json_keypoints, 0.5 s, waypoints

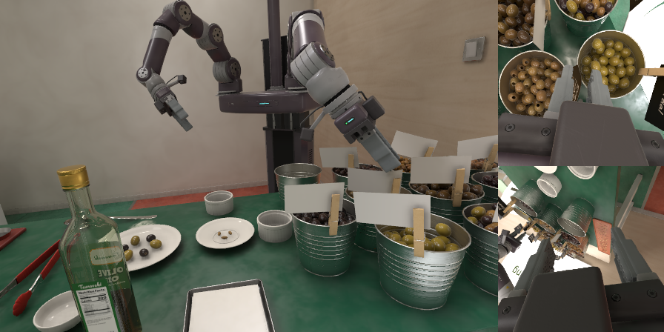R 456 -45 270, -3 73 -68, -61 -55 -57, 72. L 517 594 223, -19 59 -78, 97 21 -7, 22. Camera 1052 690 376, -75 -60 -29, -61 79 -7
{"right": {"points": [459.2, -133.0, 351.8, 484.3, -19.7, 296.3, 428.0, -70.8, 243.6]}, "left": {"points": [539.5, 523.3, 317.1, 537.2, 598.6, 221.4, 496.8, 589.8, 224.5]}}

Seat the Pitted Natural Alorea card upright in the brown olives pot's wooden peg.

{"right": {"points": [459.4, -132.8, 351.7, 484.4, -19.6, 296.2, 428.2, -70.6, 243.6]}, "left": {"points": [541.2, 532.3, 309.3, 533.2, 620.8, 226.1, 494.1, 606.9, 225.4]}}
